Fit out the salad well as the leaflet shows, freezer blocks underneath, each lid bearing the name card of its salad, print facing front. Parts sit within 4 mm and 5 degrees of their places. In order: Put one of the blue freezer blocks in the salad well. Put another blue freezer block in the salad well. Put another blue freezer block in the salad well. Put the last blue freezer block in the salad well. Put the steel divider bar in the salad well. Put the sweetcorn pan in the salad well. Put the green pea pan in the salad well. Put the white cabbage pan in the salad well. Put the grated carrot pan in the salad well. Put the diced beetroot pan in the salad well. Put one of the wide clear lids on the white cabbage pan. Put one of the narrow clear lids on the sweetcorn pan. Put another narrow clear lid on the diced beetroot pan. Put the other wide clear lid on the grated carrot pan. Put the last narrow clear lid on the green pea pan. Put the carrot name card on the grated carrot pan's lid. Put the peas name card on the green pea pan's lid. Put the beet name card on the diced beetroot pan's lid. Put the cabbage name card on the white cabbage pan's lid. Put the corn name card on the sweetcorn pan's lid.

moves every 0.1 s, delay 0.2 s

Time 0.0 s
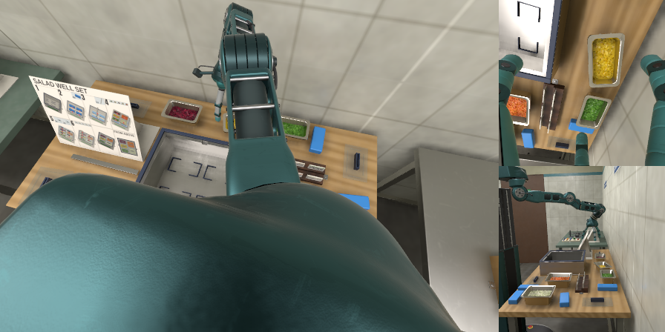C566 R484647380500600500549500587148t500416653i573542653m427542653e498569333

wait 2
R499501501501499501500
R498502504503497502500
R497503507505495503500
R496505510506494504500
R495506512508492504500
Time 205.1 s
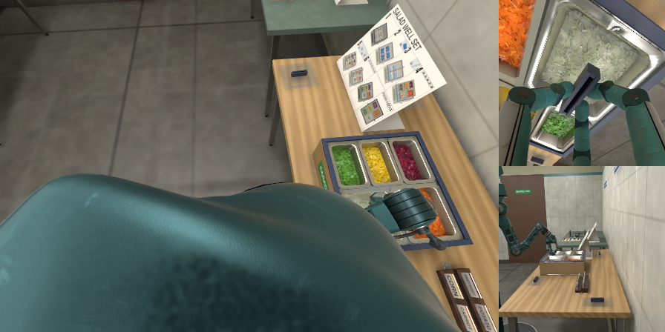C566 R593654283505599514401506492016t500480651i513507650m487507650e526642256

Ri499492498m501492498
R499500500500500501500i499492498m501492498
R499503499499500503500i499492498m501492498
R500505499498501505500i499492498m501492498
R500506499497501506500i499492498m501492498
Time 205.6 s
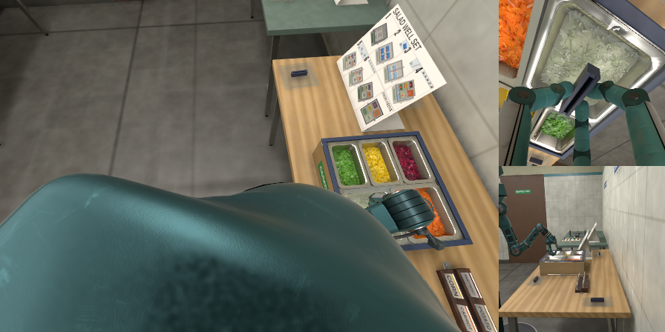C566 R593655283505599514401506492016t500480651i513507650m487507650e526642256

R500506500498500505500i499492498m501492498
R500506500499500503500i499492498m501492498
R500506500i499492498m501492498
R500506500i499492498m501492498
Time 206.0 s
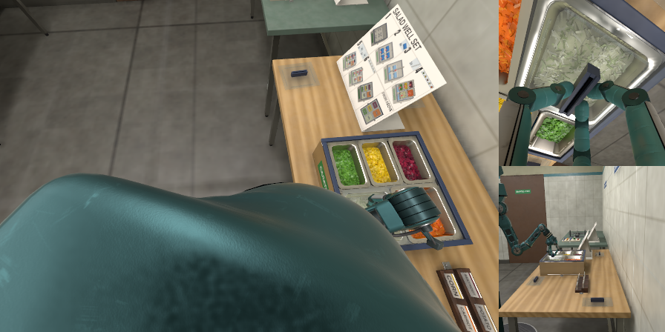C566 R592658283498599511400498492016t500480651i513507650m487507650e528642257

R499505500i499492498m501492498
R500503500i499492498m501492498
R501502501501500499500i499492498m501492498
R502502502502500499500i499492498m501492498
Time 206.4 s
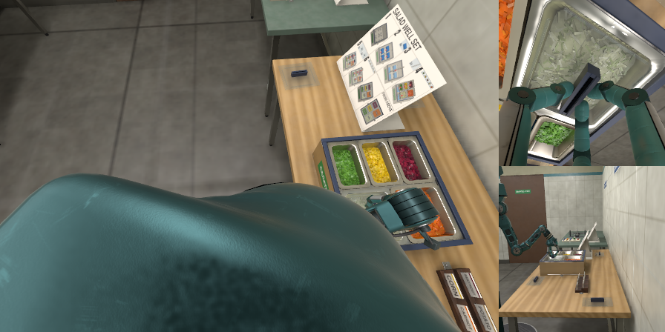C566 R593660283497599511400498493016t500480651i513507650m487507650e528642257

R502502503502500498500t500513494i499492498m501492498
R501502502502500498500i499492498m501492498
R500501500502500498500i498492498m501492498
R499501499502500498500i498492498m501492498
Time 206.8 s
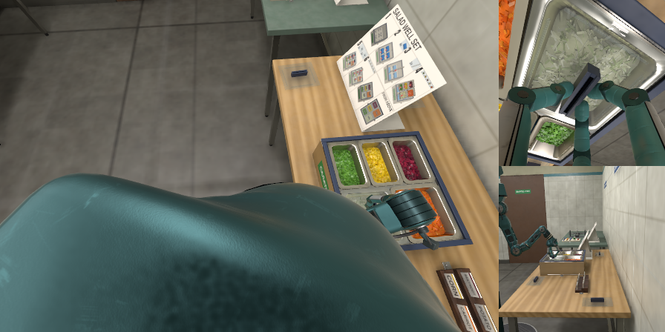C566 R593661284498599513400499492016t500480651i513507650m487507650e527642256

Ri499492498m501492498
Ri499492498m501492498
Ri499492498m501492498
Ri499492498m501492498
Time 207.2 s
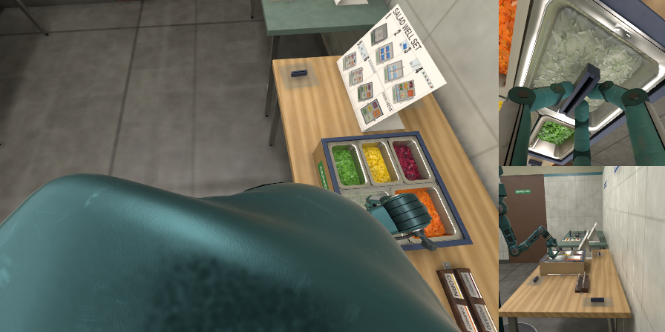C566 R593661284501599516400502492016t500480651i513507650m487507650e525643255

Ri499492498m501492498
Rt500508497i499496499m501496499
Rt500501500i500499500m500499500
Rt500499500i501500500m499500500
Rt500499499i502501500m498501500
Rt500499499i502501500m498501500
Rt500498499i503502500m497502500
Rt500497500i504502500m496502500
Ri504502500
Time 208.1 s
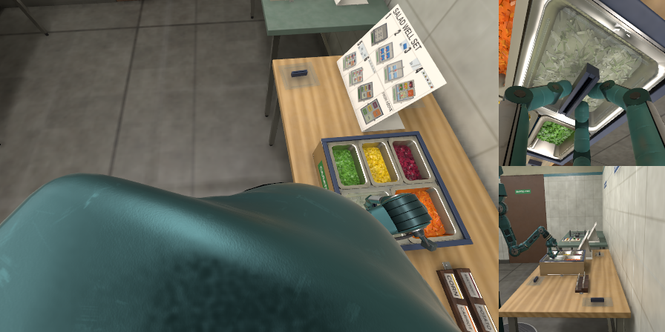C566 R593661284501599516400502492021t500477651i514508650m486508650e524643255

Rt500500501i503502501m497502501
Rt500500501i505503502m496502502
R500496500t500499501i505503502m495503502
R500487500
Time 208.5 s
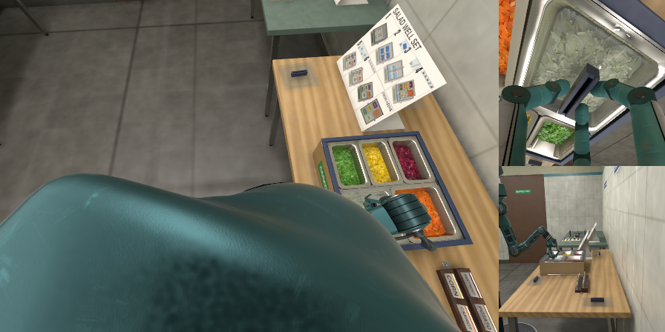C566 R593661284501599516400502492028t500475652i518510650m482510650e524643255

R501476496500502500500i503502501m497502501
R502467487499506500500t500499500
R503469476498510501500
R503482466498515501500
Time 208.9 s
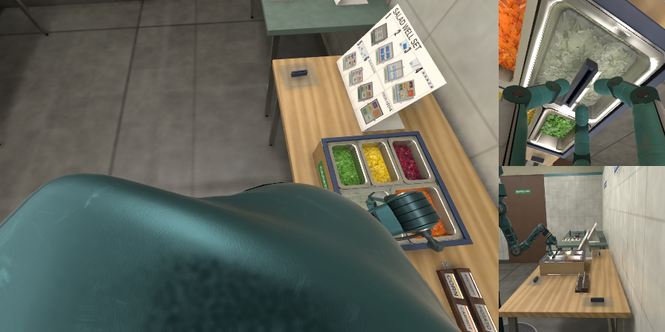C566 R593655283501599515400502494036t500474652i523513652m477513652e527642256

R502496460497518501500
R500507458497519501500
R498513459497519501500
R496518459497519501500
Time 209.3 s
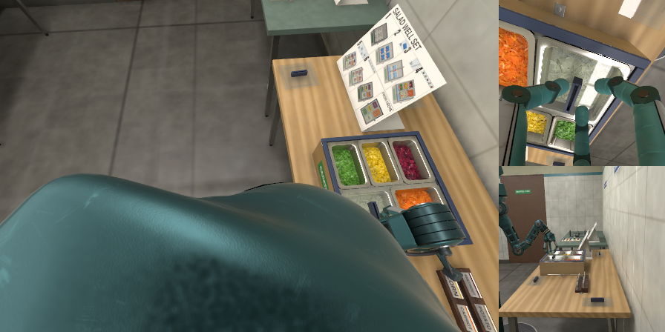C566 R594649269503599512401501516037t500473652i523513652m477513652e532641255

R494520460496519501500
R491521461497519502500
R489522462497519502500
R487522463497519502500
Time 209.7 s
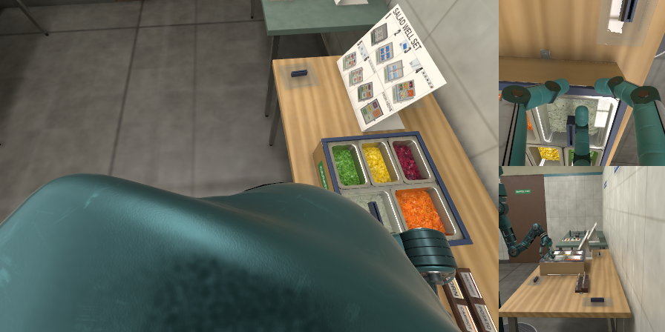C566 R592656252504600507409501542037t500473652i523513652m477513652e526643250

R484522465497519502500
R483522466497519502500
R482522468497519502500
R482519471498517502500
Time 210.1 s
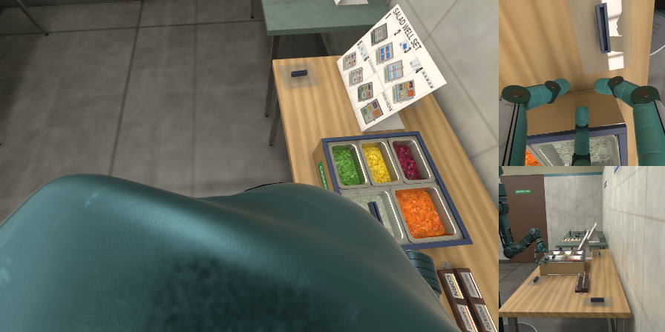C566 R586665237502600504424500565037t500473652i523513652m477513652e518644248

R483517476498514501500
R487512483498511501500
R491508490499507501500
hold
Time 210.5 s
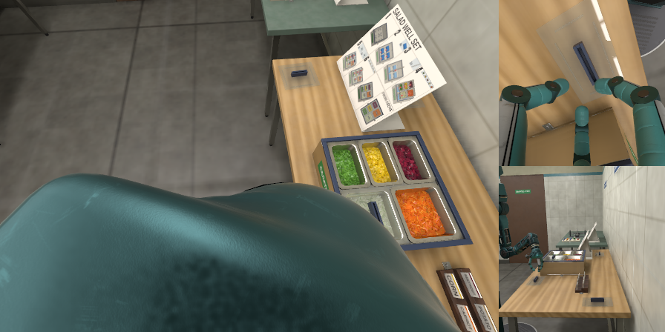C566 R579673225501600501440500580037t500473652i523513652m477513652e511645248

hold
hold
R500510500499500500500
R500520499
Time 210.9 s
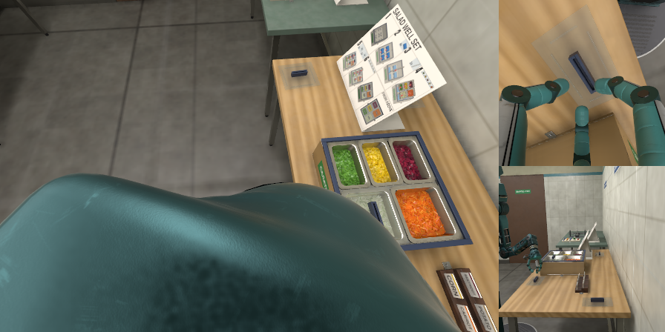C566 R578674224500600500443500582037t500473652i523513652m477513652e509645248

R499529500
R500531500
R500527500
R500519500
